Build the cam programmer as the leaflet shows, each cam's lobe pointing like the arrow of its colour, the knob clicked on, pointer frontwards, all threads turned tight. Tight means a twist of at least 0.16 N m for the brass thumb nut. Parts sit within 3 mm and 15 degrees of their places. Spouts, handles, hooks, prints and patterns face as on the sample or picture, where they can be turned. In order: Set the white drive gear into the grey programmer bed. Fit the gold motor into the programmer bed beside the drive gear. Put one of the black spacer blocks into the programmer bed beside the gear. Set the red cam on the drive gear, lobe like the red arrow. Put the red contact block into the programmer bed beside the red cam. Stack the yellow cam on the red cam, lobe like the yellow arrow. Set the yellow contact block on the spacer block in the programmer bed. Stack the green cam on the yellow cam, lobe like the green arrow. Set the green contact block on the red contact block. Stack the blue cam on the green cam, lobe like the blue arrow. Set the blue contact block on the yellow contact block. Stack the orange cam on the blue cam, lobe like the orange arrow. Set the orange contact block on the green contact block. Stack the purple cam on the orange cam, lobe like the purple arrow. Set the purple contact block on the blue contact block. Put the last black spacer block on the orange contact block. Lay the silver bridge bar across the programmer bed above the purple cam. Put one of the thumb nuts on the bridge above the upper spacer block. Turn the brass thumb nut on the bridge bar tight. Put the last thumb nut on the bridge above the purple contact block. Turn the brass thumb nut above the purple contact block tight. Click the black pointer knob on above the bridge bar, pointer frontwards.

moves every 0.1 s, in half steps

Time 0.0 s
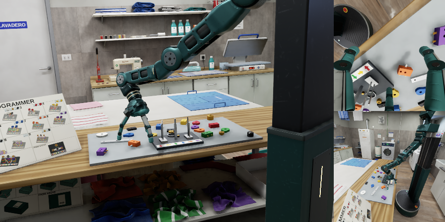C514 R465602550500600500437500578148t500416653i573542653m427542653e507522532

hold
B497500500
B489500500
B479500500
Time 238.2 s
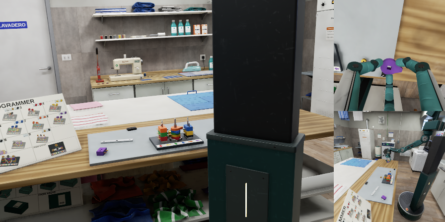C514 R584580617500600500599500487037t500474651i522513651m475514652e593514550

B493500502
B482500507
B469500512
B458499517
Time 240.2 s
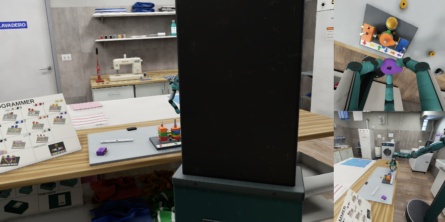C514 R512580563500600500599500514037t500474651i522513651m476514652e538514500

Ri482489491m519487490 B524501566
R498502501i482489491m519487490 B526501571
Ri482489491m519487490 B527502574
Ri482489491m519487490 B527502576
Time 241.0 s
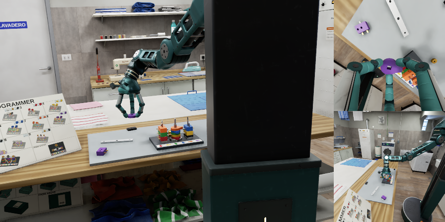C514 R455581560500600500585500553037t500474651i522513651m476514652e505514513

Ri482488491m519487490 B514501538
R502496499i482488491m519487490 B510501526
R503496501i483488491m519487490 B505500512
R504498500i483488491m519487490
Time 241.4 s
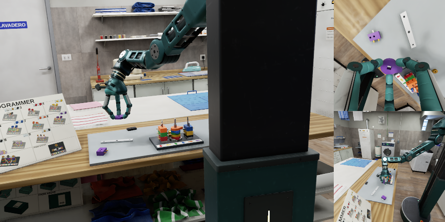C514 R444580556500600500580500560037t500474651i522513651m476514652e497514514

Ri483488491m519487490
Ri482488491m519487490
Ri482488491m519487490
Ri483488491m519487490
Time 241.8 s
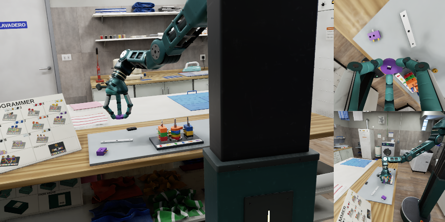C514 R445580556500600500580500560037t500474651i522513651m476514652e498514514

Ri483488491m519487490
Ri483488491m519487490
Ri483488491m519487490
Ri483488491m519487490
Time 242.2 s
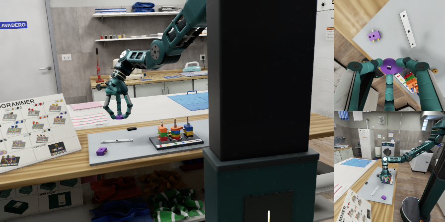C514 R445580556500600500580500560037t500474651i522513651m476514652e498514514

Ri483488491m519487490
R507500501504492503500i483488491m519487490
R518500504509478508500i483488491m519487490
R535502505519460513500i483488491m519487490
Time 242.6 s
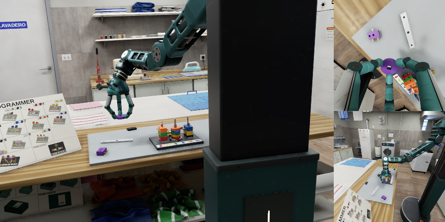C514 R446580557497600503575500566037t500474651i522513651m476514652e500517513

R550502507529444516500i483488491m519487490
R561502507539434512500i483488491m519487490
R565502509549426509500i483488491m519487490
R565502509558428504500i483488491m519487490
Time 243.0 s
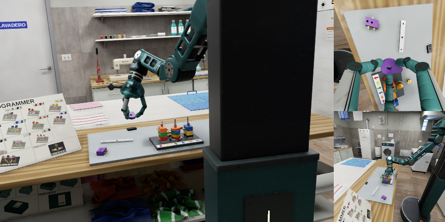C514 R458581560479594526536482592037t500474651i522513651m476514652e511531505

R565504509565432498500i483488491m519487490
R566504511566434486500i483488491m519486490
R567502513560434473500i483488491m519486490
R568502515552436457500i483488491m519486490
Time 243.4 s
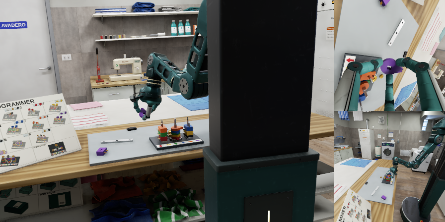C514 R473581563466578553486440579037t500474651i522513651m476514652e522543490

R570502518542436444500i483488491m518486490
R570500518528436436500i483488491m518486490
R568500519517436433500i483488491m518486490
R565500521501436433500i483488491m519486490
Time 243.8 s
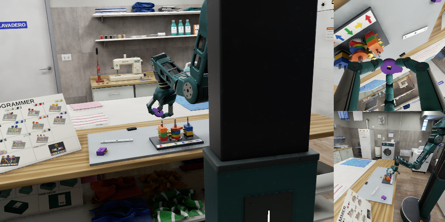C514 R489581566472579555428445542037t500474651i522513651m476514652e524545486

R563500522484436435500i483488491m519486490
R556502521468440442500i483488491m518486490
R543506519456448454500i483488491m518486490
R529506516454462466500i483488491m518486490
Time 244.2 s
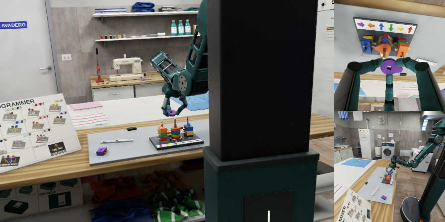C514 R502583569490596527401487508037t500474651i522513651m476514652e520539498

R517506509460478479500i483488491m518486490
R507506505470490487500i483488491m518486490
R501506502478496494500i483488491m518486490
R498506501489498497500i483487491m518486490
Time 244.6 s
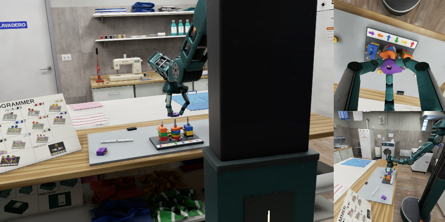C514 R504584570499600502400499499037t500474651i522513651m476514652e516530509

R500506500497500499500i483487491m518486490
R500504500i483487491m518486490
R500502500500500500500i483487491m518486490
Ri483487491m518486490
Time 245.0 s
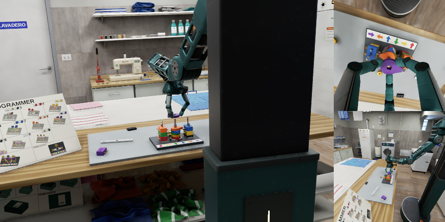C514 R504585570500600500400500498037t500474651i522513651m476514652e515529510

Ri483487491m518486490
Ri483487491m518486490
R498504501i483487491m518486490
R499510503i483487491m518486490
R500516504i483487491m518486490
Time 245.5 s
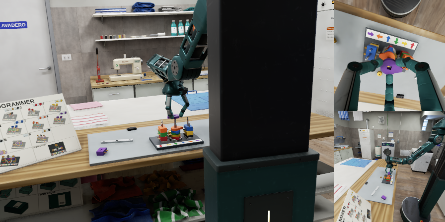C514 R504587570500600500400500498037t500474651i522513651m476514652e515529510

R501520502i483487491m518486490
R500522500i483487491m518486490
R500524500i483487491m518486490
R500526500i483487491m518486491
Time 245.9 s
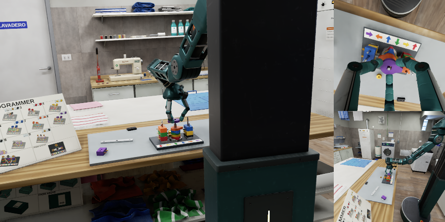C514 R504592571500600500400500498037t500474651i522513651m476514652e515528511

R500526500i483487491m518486491
R500526500i483487491m518486490
R500526500i483487491m518486490
R499520498i483487491m518486490
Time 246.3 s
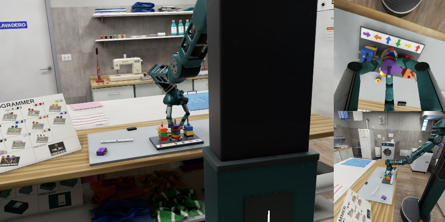C514 R504598571500600500400500499037t500474651i522513651m476514652e514527512

Ri483487491m518485490
Rt500515494i483487491m518485490
Ri483487491m518485490
Rt500513494i485488492m517487491
Rt500506498i493494497m508494497
R500502500t500499500i500500501m500500501
Rt500499500i501501500m499500500
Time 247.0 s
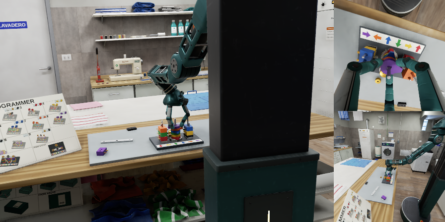C514 R504598571500600500400500498039t500473651i523513652m475515652e514527512

R500500500t500498500i501501500m499501500
R500494500t500498500i502501499m499501499
R500486500t500497500i503502500m497502500
R500470500t500495500i505503500m496502500
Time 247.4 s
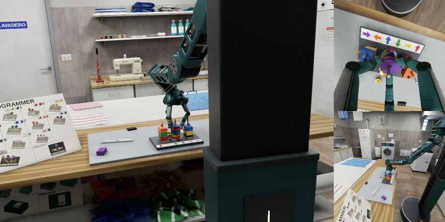C514 R504597571500600500400500498044t500470652i525515651m473516652e515527511

R500450500t500498501i503502501m499501501
R500444500500488500500t500498501
R500448500500472500500
R500460500499450498500
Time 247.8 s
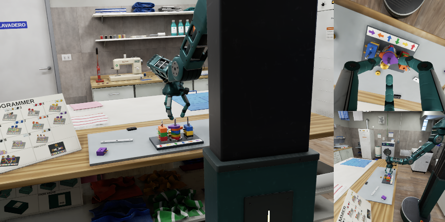C514 R504586571500600500401500488050t500467653i528516652m471517653e515530509

R500474500499426498500
R502484499500412500500
R501490497500406500500
R502492499500410500500
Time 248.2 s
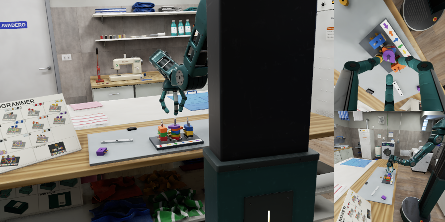C514 R504581571500600500427500432050t500467653i528516652m471517653e519537500

R502492499500418500500
R502494499502436499500
R501498502502456499500
R500500500500474500500
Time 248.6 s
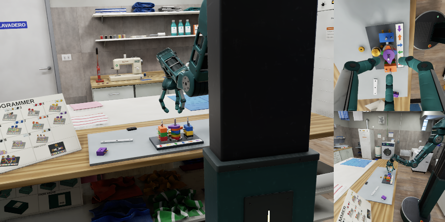C514 R504580571500600500468501405050t500467653i528516652m471517653e524541495

hold
hold
Ri501500500
B502500505
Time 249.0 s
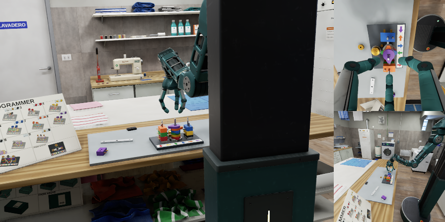C514 R504580571500600500472500404050t500467653i528516652m471517653e524541495

B507500516
B514500531
R497502504 B521501545
R494502506 B526501557
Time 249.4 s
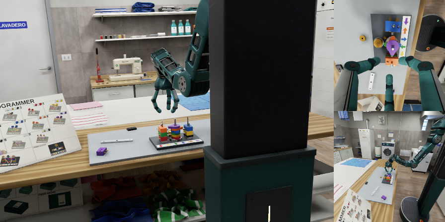C514 R493580572500600501480501402050t500467653i529517652m471517653e518541499

B529502565
B532502571
B533502573
B532502572
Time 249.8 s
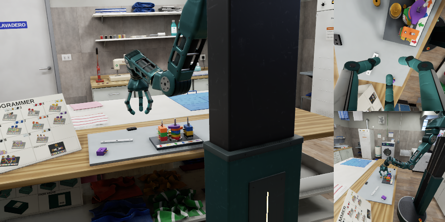C514 R462580572500600500501500400050t500467653i529517652m471517653e502541505

R499500498 B530502568
B528502560
B524502551
R502500499 B518501539
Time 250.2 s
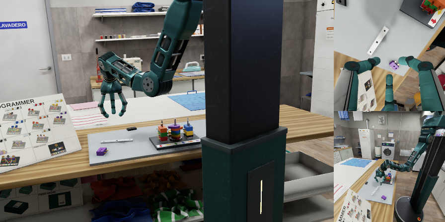C514 R434580566500600500520500402050t500467653i529517652m471517653e487541508

B511501524
R506498499 B505501510
hold
hold
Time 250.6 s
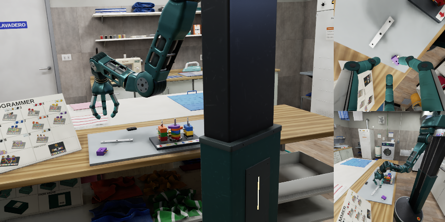C514 R428580564500600500524500403050t500467653i529517652m471517653e484541509

hold
hold
hold
R496516489500492500500 B500500500
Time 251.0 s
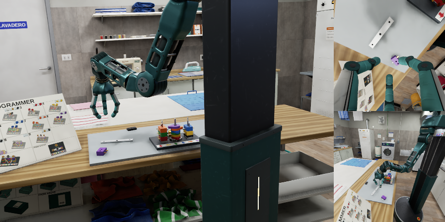C514 R429580564500600500524500403050t500467653i529517652m471517653e484541509

R492534474500484500500
R487556457500474500500
R482574444500466500500
R481584437500462500500
